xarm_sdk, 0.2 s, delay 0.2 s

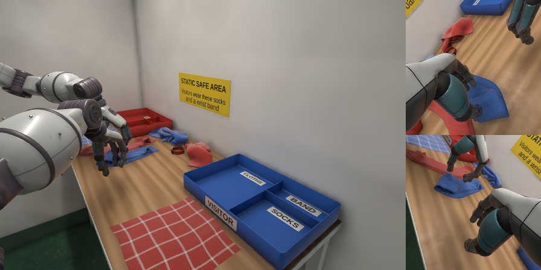R 513 -136 91, 0 0 -100, 75 66 0, 44, tips 21 26 153, 30 90 155, 6 90 154. L 571 78 85, -17 8 -98, -88 44 19, 47, tips 21 -25 153, 30 -92 154, 6 -92 154. Base. Camera 382 -884 477, 54 76 -36, 82 -57 1
right.set_servo_cartesian([512.6, -136.0, 90.5, -180.0, -0.1, 131.4])
right.set_gripper_position(315)
right.move_thumb(21.4, 25.7, 153.3)
right.move_index(29.8, 90.1, 154.8)
right.move_middle(5.9, 90.3, 154.3)
left.set_servo_cartesian([570.7, 78.5, 84.6, 169.2, -0.1, -116.8])
left.set_gripper_position(335)
left.move_thumb(21.0, -24.6, 153.2)
left.move_index(29.7, -91.8, 154.3)
left.move_middle(6.1, -91.9, 154.1)
base.move(0.0, 0.0, 0.0)

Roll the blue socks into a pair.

right.set_servo_cartesian([512.6, -136.0, 90.6, -179.9, -0.1, 131.4])
right.set_gripper_position(316)
right.move_thumb(21.5, 25.3, 153.3)
right.move_index(30.1, 90.4, 154.3)
left.set_servo_cartesian([559.7, 85.1, 89.2, 179.4, -0.7, -119.4])
left.set_gripper_position(337)
left.move_thumb(21.1, -24.3, 153.2)
left.move_index(29.7, -91.6, 154.3)
left.move_middle(6.2, -92.0, 154.0)
base.move(-0.1, -0.1, 0.0)
